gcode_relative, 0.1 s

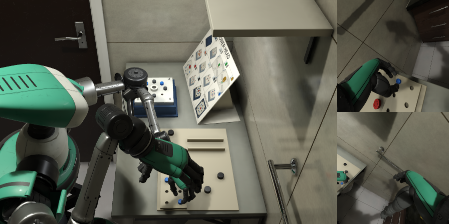R 439 -272 484, 0 0 -100, 100 0 0, 96, tips 15 -12 123, 21 106 124, 4 106 125, -13 107 122, -28 104 102. L 482 -35 58, 1 -2 -100, -77 64 -2, 24, tips 15 -28 124, 24 -66 125, 6 -66 125, -10 -40 66, -21 -39 60. Base. Camera 427 -763 1154, 1 72 -69, 100 -1 1

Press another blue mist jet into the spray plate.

T2 G91 G1 X0.0 Y0.0 Z-0.5
